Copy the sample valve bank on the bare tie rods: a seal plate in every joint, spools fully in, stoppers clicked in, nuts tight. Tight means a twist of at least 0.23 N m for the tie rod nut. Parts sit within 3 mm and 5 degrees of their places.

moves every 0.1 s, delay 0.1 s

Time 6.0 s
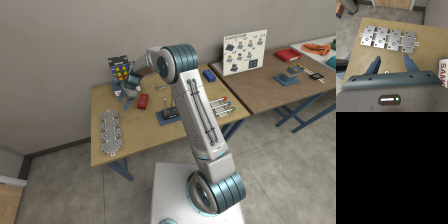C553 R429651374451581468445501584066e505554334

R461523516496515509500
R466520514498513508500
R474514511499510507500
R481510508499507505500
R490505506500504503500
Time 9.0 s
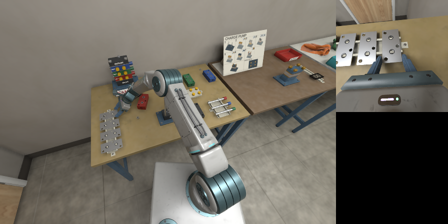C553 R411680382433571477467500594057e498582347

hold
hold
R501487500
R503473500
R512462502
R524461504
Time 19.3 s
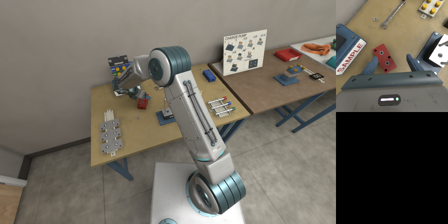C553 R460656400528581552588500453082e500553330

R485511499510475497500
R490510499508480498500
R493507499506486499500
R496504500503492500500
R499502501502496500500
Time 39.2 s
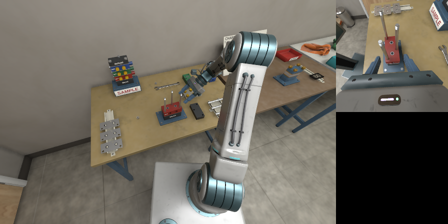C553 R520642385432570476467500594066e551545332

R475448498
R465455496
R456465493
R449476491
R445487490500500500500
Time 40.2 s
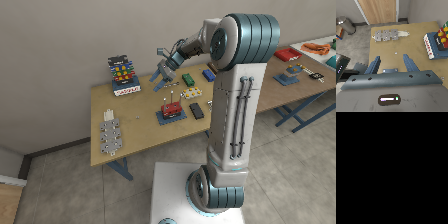C553 R477616378433570476467500594066e534532317

R448523489
R449526488
R451529488
R452532489
R454534490
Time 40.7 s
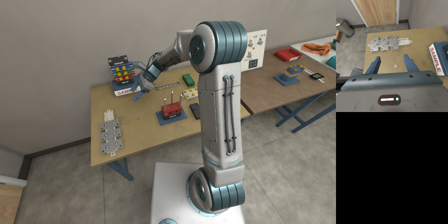C553 R450629372433570476467501594066e524537323

R456536490
R458538489
R460540490
R465539491
R471535492
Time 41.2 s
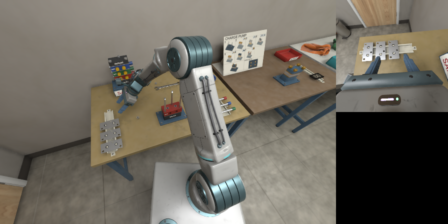C553 R427648367433570476467501594066e511548332

R479528494
R486520496501500499500
R492512498
hold
R500501500
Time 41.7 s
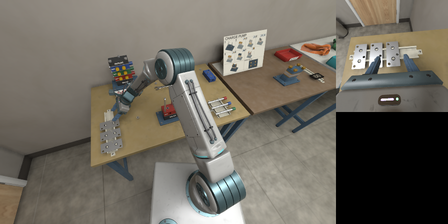C553 R417661364434571476466500594066e503558336

hold
hold
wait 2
R501501501
hold
hold
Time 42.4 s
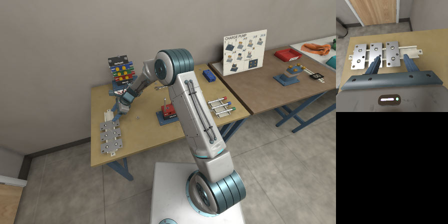C553 R417662364434571477467500594066e503558336

hold
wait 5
R501509500
R501518500
R501527501
R500530501500500501500
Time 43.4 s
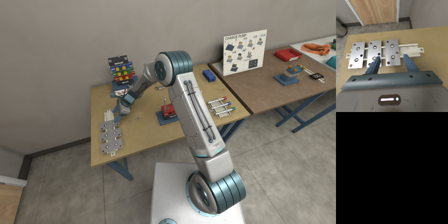C553 R417667364434571477467500594066e503560338

R500527500
R500521500
R501515500
R501512500
R500506500
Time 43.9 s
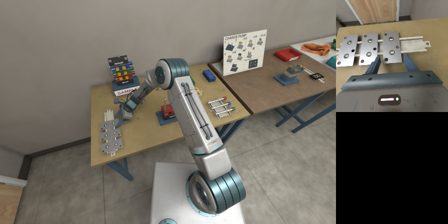C553 R417678364433570476467500594066e502569343

hold
hold
R501500500500500500460
R501500500500500500460
R501500500500500500490
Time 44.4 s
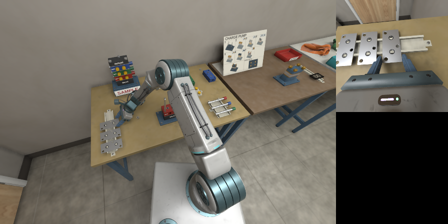C553 R417679364433570477467500594057e502570344

R500500500500500500490
R500500500500500500490e503501502
hold
hold
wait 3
R500487500
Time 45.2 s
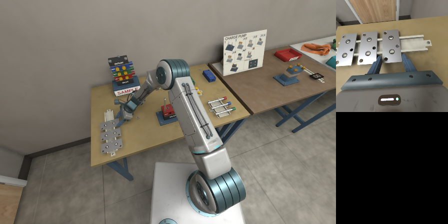C553 R417679364433570477467500594057e503571344

R502473501
R512461504
R525459509
R537460514
R542462516
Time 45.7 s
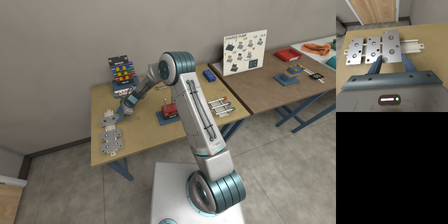C553 R422666366433571477467500594057e507560340

R544464517
R544464517
R545466517
R545466517
R546467518
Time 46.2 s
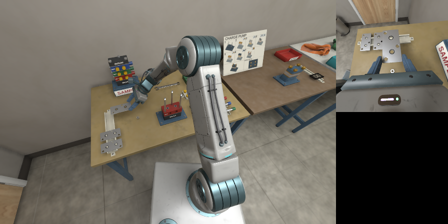C553 R444647374433571477467500594057e520547333

R546468518
R547469518
R547470519
R547471519
R548473519
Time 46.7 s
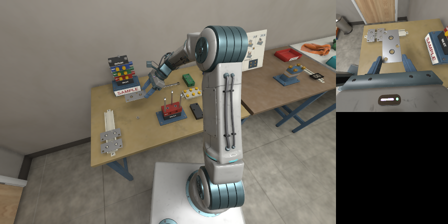C553 R468631384433571477467500594057e531540328

R550476519
R551480520
R552486521
R551494520
R544504517
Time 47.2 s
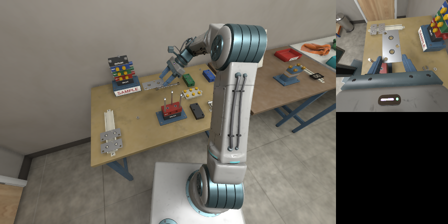C553 R494620394433571477467500594057e540540328

R534512513
R522515509
R513514506
R506508502
hold
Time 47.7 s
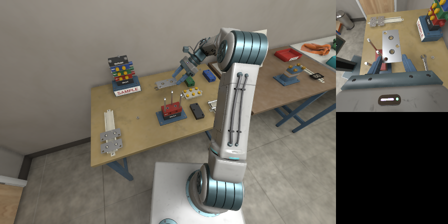C553 R510625400433570476467500594057e546546334

hold
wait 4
R499500500
hold
hold
hold
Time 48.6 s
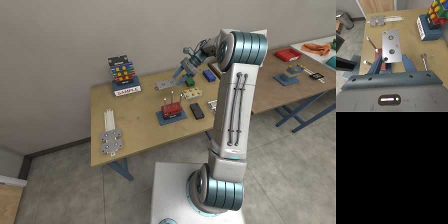C553 R510626400433571477467500594057e547546334

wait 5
R505500486
R510500473
R514500462
R514501462
R510505472
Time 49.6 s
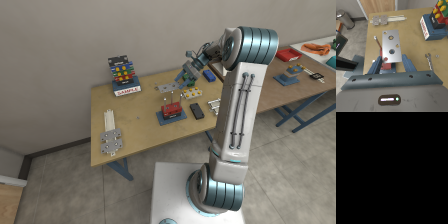C553 R513626391433571477467499594057e548541328

R505508485
R502510495
R501509499
hold
hold
